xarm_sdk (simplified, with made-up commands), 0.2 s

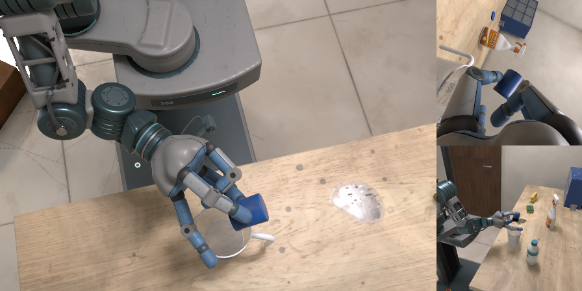R 466 66 204, 77 64 -3, 27 -29 92, 38, tips 0 -31 157, -24 0 99, 0 26 159, -93 0 158. Camera 607 -1 940, -32 7 -94, 22 98 -1
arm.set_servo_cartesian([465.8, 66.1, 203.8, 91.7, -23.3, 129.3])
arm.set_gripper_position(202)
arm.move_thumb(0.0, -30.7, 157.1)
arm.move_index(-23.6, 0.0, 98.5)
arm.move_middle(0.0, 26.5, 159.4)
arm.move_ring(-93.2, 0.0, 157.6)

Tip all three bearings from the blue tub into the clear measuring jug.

arm.set_servo_cartesian([465.2, 64.2, 203.1, 90.7, -29.2, 129.8])
arm.set_gripper_position(125)
arm.move_thumb(0.0, -21.2, 153.8)
arm.move_index(-23.5, 0.0, 99.4)
arm.move_middle(0.0, 11.7, 153.1)
arm.move_ring(-93.1, 0.0, 157.6)
